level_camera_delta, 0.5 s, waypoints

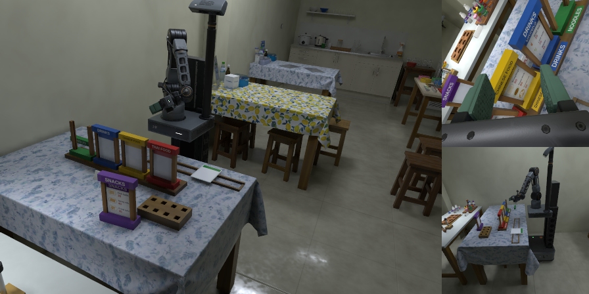R -300 521 1504, -84 40 -37, -19 42 89, 61. Base. Camera 839, 3 42 91, 100 -8 0

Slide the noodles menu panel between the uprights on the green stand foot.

R598546504542468545500 B500500500
